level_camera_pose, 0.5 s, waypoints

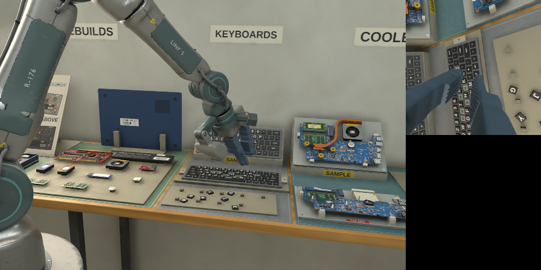R 119 337 943, 42 86 30, -53 50 -69, 18. Base. Camera 427, 1 27 96, 100 -2 0
R530584486542586530447550431018 B500500500

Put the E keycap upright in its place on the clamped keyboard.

R524587462530594518407532484018
